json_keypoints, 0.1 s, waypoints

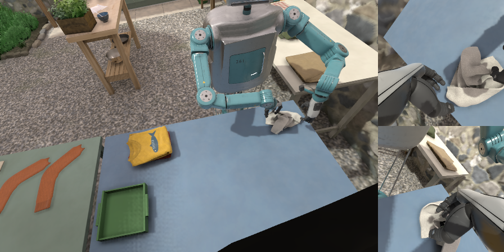R 354 75 76, 0 0 -100, -29 96 0, 43, tips 13 17 124, 23 75 128, 2 75 127. L 421 222 100, -54 13 -83, -81 19 56, 48, tips 15 -15 124, 23 -78 127, 2 -78 127. Base. Camera 948 -444 938, -60 4 -80, 23 97 -12
{"right": {"points": [354.2, 74.4, 195.9, 363.0, 44.7, 75.8, 344.8, 104.8, 76.0], "thumb": [13.4, 17.2, 124.2], "index": [23.0, 75.3, 127.9], "middle": [2.2, 74.6, 126.6]}, "left": {"points": [486.5, 206.7, 199.2, 393.7, 228.2, 118.7, 448.6, 215.3, 80.7], "thumb": [15.1, -15.3, 124.4], "index": [23.1, -78.2, 127.0], "middle": [2.2, -78.3, 126.6]}, "base": [0.0, 0.0, 0.000]}

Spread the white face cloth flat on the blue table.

{"right": {"points": [353.5, 75.2, 195.0, 364.3, 40.4, 74.8, 341.8, 111.0, 75.2], "thumb": [14.4, 12.2, 124.2], "index": [22.0, 81.3, 125.9], "middle": [3.0, 80.8, 125.6]}, "left": {"points": [499.2, 206.5, 188.7, 395.7, 225.0, 117.9, 459.5, 213.6, 68.6], "thumb": [14.8, -7.9, 123.1], "index": [22.0, -84.9, 125.6], "middle": [3.4, -85.0, 125.2]}, "base": [-0.1, -0.2, 0.000]}
